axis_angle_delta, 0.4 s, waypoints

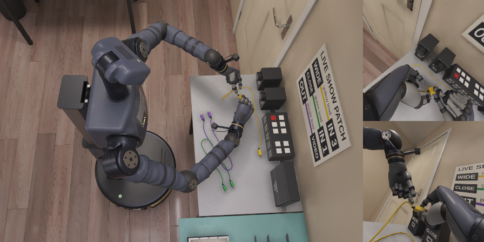R 574 188 934, 21 88 -43, 29 37 88, 0, tips 16 35 124, 17 56 126, 6 45 63, -10 43 56, -22 42 51. L 550 230 954, 38 -70 -60, -54 -70 48, 18, tips 15 -24 125, 15 -70 126, 6 -44 74, -10 -40 66, -22 -39 59. Base. Camera 254 -507 2322, 2 38 -93, 100 2 3

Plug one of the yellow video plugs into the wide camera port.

right position: 0.0 0.0 0.0; gripper: 0.0; thumb: 0.3 1.7 -0.6; index: 0.2 -1.7 -0.7; middle: 0.0 0.0 0.0; ring: 0.0 0.0 0.0; little: 0.0 0.0 0.0
left position: 1.3 -2.5 -2.1; rotation: -0.54 -0.52 0.67 1.5; thumb: 0.0 0.0 0.0; index: -0.1 0.0 0.0; middle: 0.0 0.0 -0.1; ring: 0.0 0.0 0.0; little: 0.0 0.0 0.0
base: 0.0 0.0 0.0
